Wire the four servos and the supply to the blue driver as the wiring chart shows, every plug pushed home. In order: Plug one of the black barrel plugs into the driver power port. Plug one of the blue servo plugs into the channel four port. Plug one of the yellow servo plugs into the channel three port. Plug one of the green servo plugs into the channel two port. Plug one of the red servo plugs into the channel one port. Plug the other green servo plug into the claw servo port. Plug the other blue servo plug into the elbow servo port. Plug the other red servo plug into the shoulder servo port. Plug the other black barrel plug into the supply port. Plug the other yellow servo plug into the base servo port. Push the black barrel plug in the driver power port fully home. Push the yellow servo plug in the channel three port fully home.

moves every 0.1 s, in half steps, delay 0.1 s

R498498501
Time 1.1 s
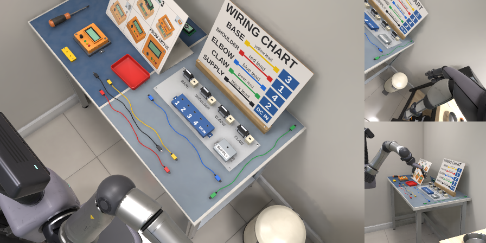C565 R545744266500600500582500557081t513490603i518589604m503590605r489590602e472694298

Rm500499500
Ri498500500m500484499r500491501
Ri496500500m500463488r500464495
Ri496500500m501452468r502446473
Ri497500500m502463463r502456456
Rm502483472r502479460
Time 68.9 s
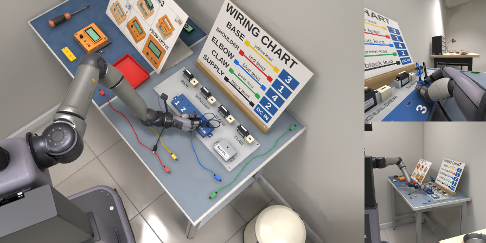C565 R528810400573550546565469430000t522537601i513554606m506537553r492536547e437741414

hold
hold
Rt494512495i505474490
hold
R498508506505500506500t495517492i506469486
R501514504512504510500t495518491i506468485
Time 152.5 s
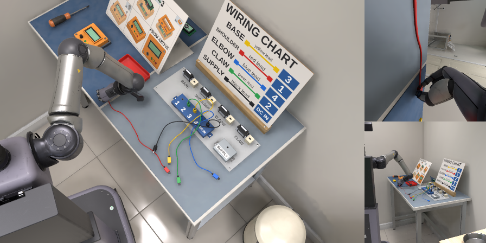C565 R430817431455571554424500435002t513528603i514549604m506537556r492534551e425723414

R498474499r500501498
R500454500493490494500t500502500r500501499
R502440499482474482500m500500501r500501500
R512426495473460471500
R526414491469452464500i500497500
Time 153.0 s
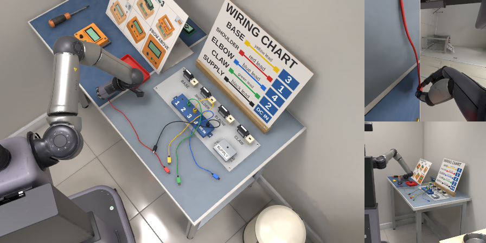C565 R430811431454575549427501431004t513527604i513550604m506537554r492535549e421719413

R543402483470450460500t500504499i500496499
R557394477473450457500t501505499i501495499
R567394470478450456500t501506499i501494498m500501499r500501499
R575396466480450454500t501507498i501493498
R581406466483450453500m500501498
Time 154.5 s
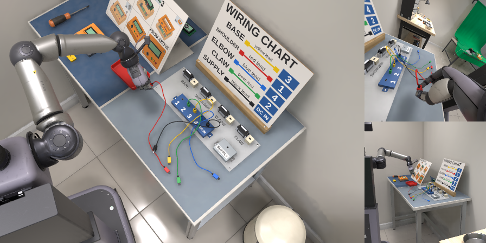C565 R484780419535593515532503405003t512528604i513549605m506538553r492537547e394718406

R614562503526450454500
R596562500524456461500
R574564497519468470500
R549562498513480483500
R524558497
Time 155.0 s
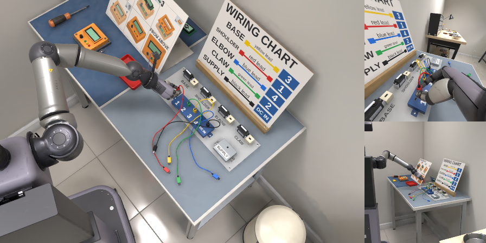C565 R506791422550576542561503421003t512528604i513549605m506538553r492537547e405725412

R507544498503496497500
Rt501506498i501494498
R499508498t501503499i500497499m500499501r500499501
Rm499499502
Rm499499503r500499502
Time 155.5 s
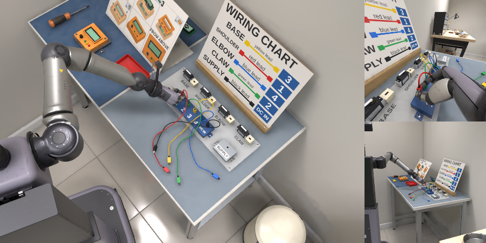C565 R511801422551571548566503425003t512528604i513549605m506538553r492536547e411729414

hold
R499500498
R497508497502502494500
R497518495505504489500
R495522496507504485500
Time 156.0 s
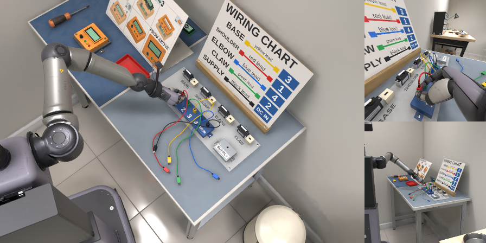C565 R511802422551571548566503425003t513528604i513550605m505537556r492535549e410730414

R495522496506504487500
R497514497503502490500
hold
hold
hold
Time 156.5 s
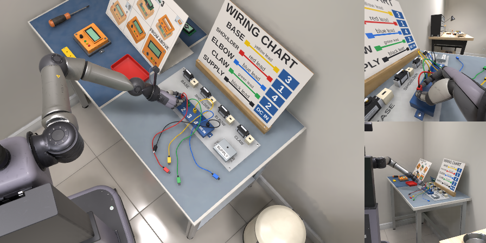C565 R511806422558565549565500424003t513528604i513550605m505537556r492535549e405742413

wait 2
R496500499502500499500t500505499i501495499r500499501
R496502499503502497500t500507498i501493498m500500499r499500500
R496506499502502494500i501492498m500501498r500500499
R498506499r500501498
R498508499t501507498m500501498
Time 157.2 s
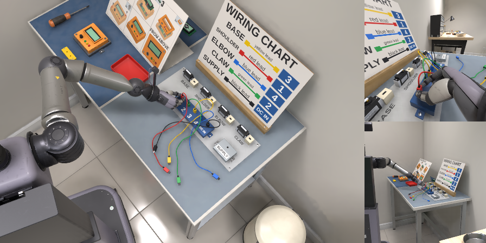C565 R511806422559564550564500423003t512528604i513550605m505537555r491535550e403745412

R498508499r500501498
R500510500
R500510500t500509497i502491496
Rt500511497i502489496
Rt499513496i502487495
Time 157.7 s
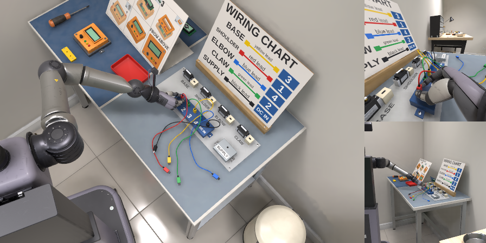C565 R511807422561562549564499423003t514528604i513549605m505538553r492536547e402748411

Rt499514495i502485494
Rt499515494i503483493
Rt499516494i503482492
hold
hold
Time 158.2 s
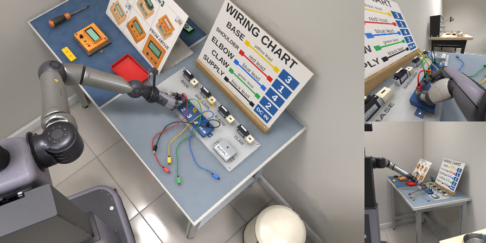C565 R510808422560562550564499423002t514529604i518549605m505538553r492536547e402749411

Rt502517494i494485493
Ri492490495
hold
Rt506519493i494487494
R501510498497506495500t507521492i500481491
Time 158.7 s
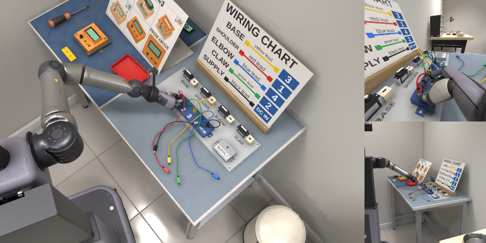C565 R510808422560562550564499423000t507530603i517547604m505538553r492536547e402749411

R499518502494510492500t508522491i503480491
R497518503494510492500
R498518501
hold
hold
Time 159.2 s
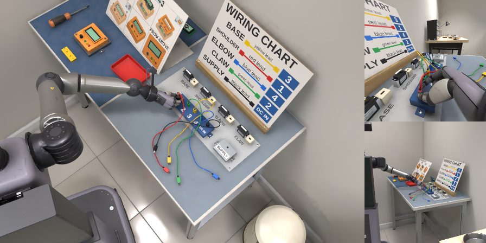C565 R510808422566560545560494420001t507528604i514546604m505538553r492536547e398760406

R504516501499500502500
hold
hold
R503514503
R503512503499500504500t507520493i503485493
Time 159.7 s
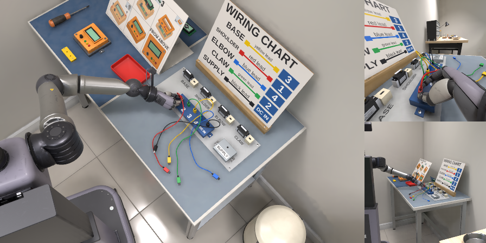C565 R510808422566559545560494420001t507528604i514546604m505538553r492536547e398761405

R504506501500498506500t507517494i502487494
R504500499502496507500t507516495i502489495
R504494499502494507500t507514496i502490496
R505490497502494507500t506514496i501491497
R503486497502494507500t505513496i501492497
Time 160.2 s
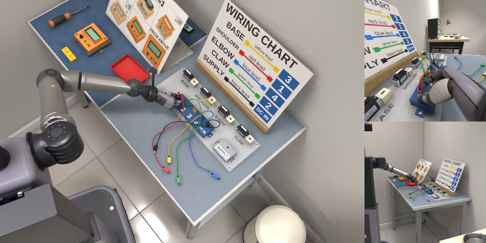C565 R510808422564561547562496422002t507527604i514546604m505538553r492536547e399755408

R501486496503496505500t504511497i501493498
Rt503506499i501495499
R497494497501500502500t502504499i501496499m500500501r500499501
Rm500499502r500499502
hold
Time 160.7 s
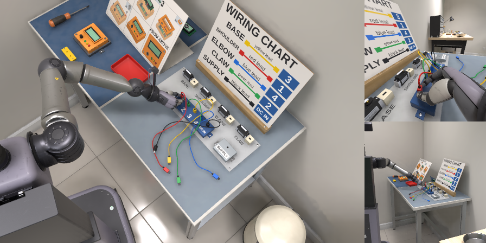C565 R511806422560563550564499423003t509528604i514549605m505538553r492536547e403746412

Rm500499502r500500502
Rt501505499
R498498499503506505500t501506499
R500500500507514512500i501495498
R500500500509522517500
R502500501511524518500
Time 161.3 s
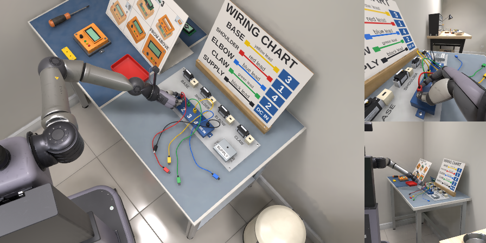C565 R511806422560563549562502422003t509528604i514549605m505537555r492536549e403744412

R500502500507516512500
R498504499502508507500
R498508499
R498508499
R500510500
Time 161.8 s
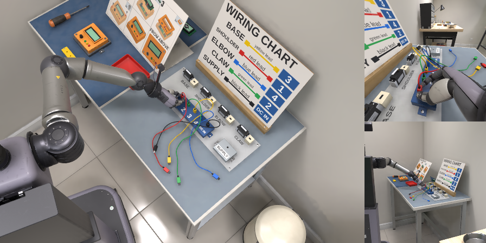C565 R511807422559567545552511415002t509528604i514549605m505537556r492536550e405744413

R500510500t501506498i500494498r500500499
Rt500508498i500493498m500501499
Rt499510497i500492497m500501498r500500498
Rt499511497i501491497
Rt500513496i502490496
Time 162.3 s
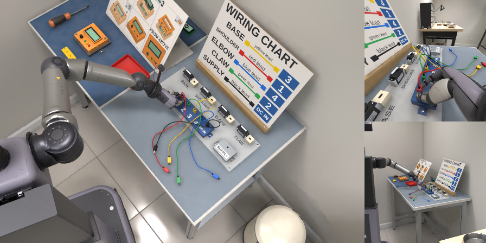C565 R511808422559567545552511415003t509527604i514548605m505537555r492536549e405745412

Rt501514495i502489496m500500499r500501499
hold
Ri501490496
R501502498t501513496i501491497
R501496498
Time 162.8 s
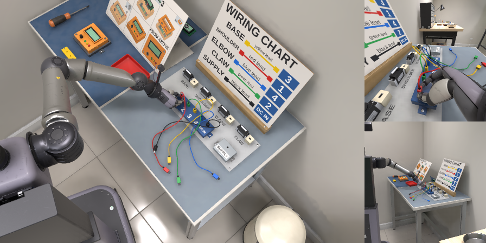C565 R511808422559567545552511415002t508527604i515546604m505538553r492537547e405745412

R499492498t501512497i501492497
R499486498502500501500
R499486498t502509498i500494498
Rt504506499i499497499
R499494498t506504499i499498499m500500501r500499501
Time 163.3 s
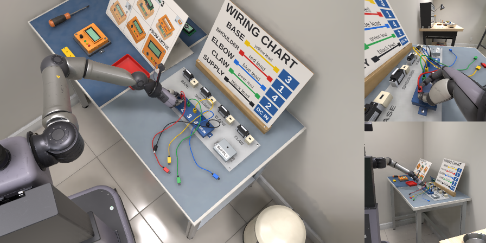C565 R511806422559567545552512415001t506528604i515547605m505538553r492537547e405743413

Rm500500502r500499502
Rt503504499
Ri501495499m500499502r500499502
Rt500505499
R498500501497496495500i501494498m500500501
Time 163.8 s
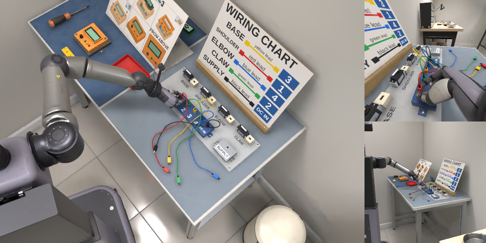C565 R511806422559567545552512415003t510528604i513549605m505537555r492535549e406742413

R497502503497492491500t501506499i501494498
R495504503495492490500
R496506499
R498508499t501507498m500500499
R500508500
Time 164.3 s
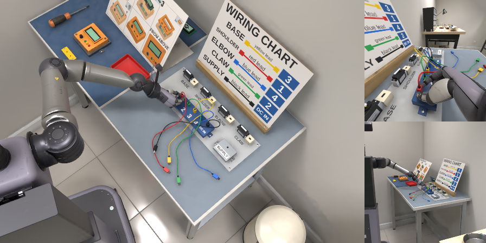C565 R511806423560565546555508417003t509528604i514549605m505537556r492535550e403746412

R500508500
R499510498t500507498i501492498r500501499
R499510498t499508498i501491497m500500499
Rt499509497i501489496r500501498
Rt499511496i501488495m500501498
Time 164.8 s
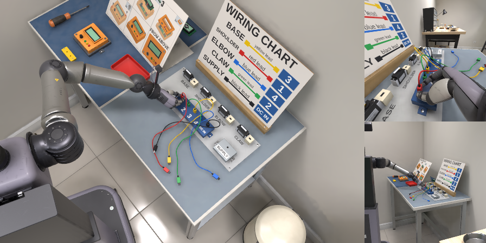C565 R511808422561565546556507417002t510528604i514549605m505537555r492535549e403748411

Rt499513496i502487495
Rr500500499
R499506502
hold
hold
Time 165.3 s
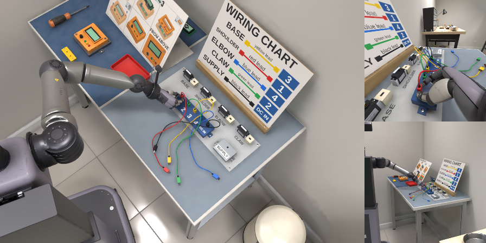C565 R511808422561565546556507417002t509528604i515547605m505538553r492536547e403748411

hold
R499500498t499513496i500490496
R499496498
R499490498t499512496
R499488498
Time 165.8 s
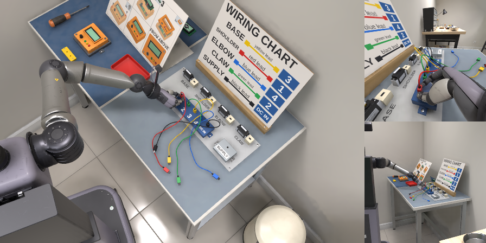C565 R511808423560565546556507417002t507528604i515547605m505538553r492536547e403747411

R499488498t503511497
R499492498502500501500t507507499i501494498
Rt508504500i500497499m500499501r500500501
Rm500499502r500500502
Rt504505499i500497499r500499502
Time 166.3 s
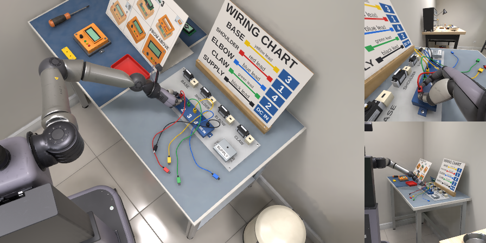C565 R511806422560565546555508417002t507528604i514548605m505538553r492536547e404745412

Rm500500502r500499502
hold
R498486499
R498466499
R498452501495508509500
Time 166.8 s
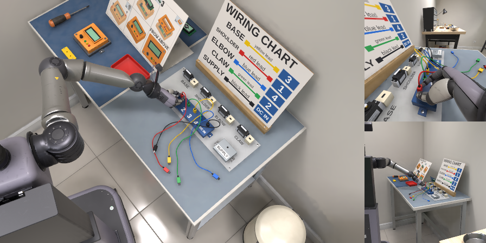C565 R511806422560565546555508417003t509527604i514549605m505537555r492535550e404745412

R493448502485522523500
R484454506479534535500
R471460506477540543500
R453468509480542546500
R439476509481544549500t501507498i501493498
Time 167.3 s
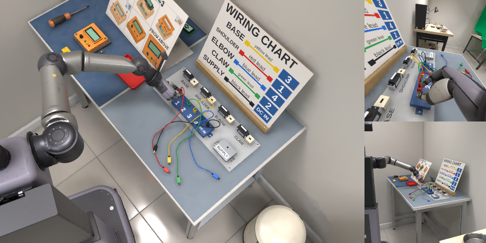C565 R508797423553579530540508409003t509527604i514549605m505537556r492535550e405739413

R422484510485544550500t500508498r500500499
R411490511489544551500t500509497i501491497m500500499r500501498
R400494514493544552500t500510497i501490496m500500498
R392496514497542553500t501510497i501489496
R387496514500542554500
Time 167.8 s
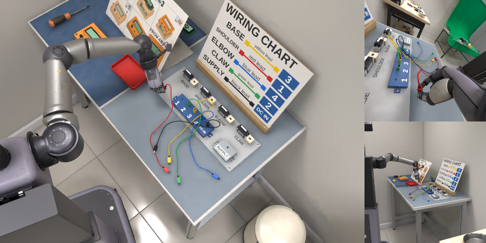C565 R493794424530595508509506401002t508528604i514548605m505537555r492535548e411731414

R381498513505544554500m500501499r500500499
R380498512507544552500t504510497
R380500512511544553500
R382500511514544552500
R384502509518544551500
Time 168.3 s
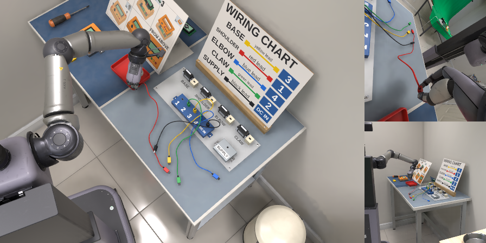C565 R464794428489599507472504404002t506528604i514547605m505538553r492536547e414722413

R391502507521544548500
R398502505526544547500
R409508504529546544500
R420518503531546543500
R435538501529542536500
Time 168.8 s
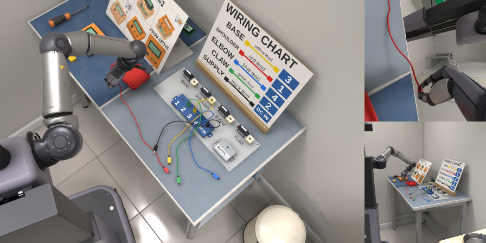C565 R441795430461587530441502419002t506528604i514547605m505538553r492536547e415713411

R450564500525532528500
R465580500518522518500
R480586498
R492576500
R497562497
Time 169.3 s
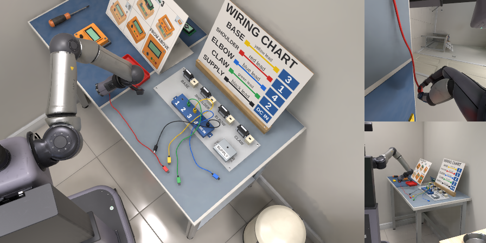C565 R430806431455572552424500434002t506528604i514547605m505538553r492536547e422717413

R499542498
R499522496500500500500t504507499i501494498
Rt505505500i501497499m500499501r500500501
Rm500499502r500500502
Rt504506499r500499502
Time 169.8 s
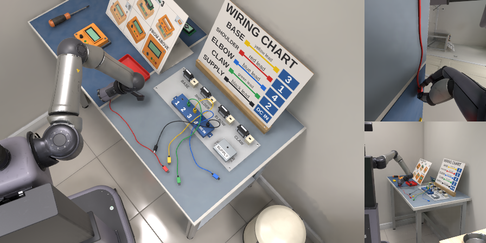C565 R430817431455571553424500435003t507527604i514548605m505538553r492536547e424724414

Rm500500502r500499502
R498498499
Rt501504499i500497499m500500501
Rt500501500i500499500m500500499
Rt500499500i500501500m500500499r500500499
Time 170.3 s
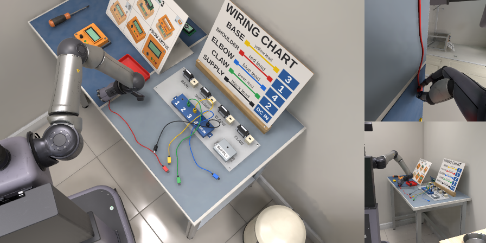C565 R430817431455571553424500435003t509528605i514549605m505537556r492535550e424724414

Rt500498500i500502500
Rt500496500i500503500
Rt501495500i500504500
Rt502494500i499506500m500499503r500500503
Rt503497500i499505500m500499504r500499505
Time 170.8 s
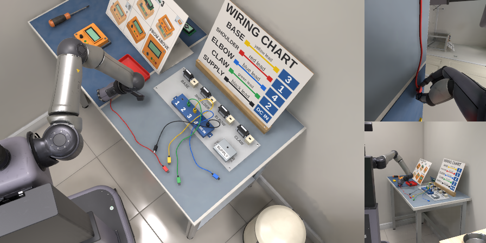C565 R430817431455571553424500435009t508524605i514552605m505537555r492535549e424724414

Rt503499500i499504500m500501504
Rm500501503r500499504
Rm500500502
R499488498t501500500m500500502
R499478498
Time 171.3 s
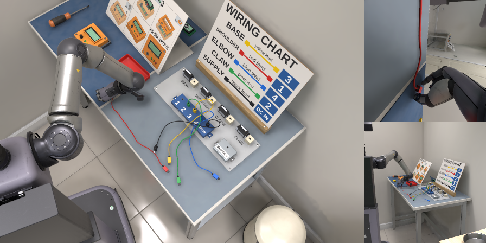C565 R430817431455571553424500435014t512521605i513558605m505537560r492533555e424724414

R499464498m500500502
R499458498
R498466499
hold
hold
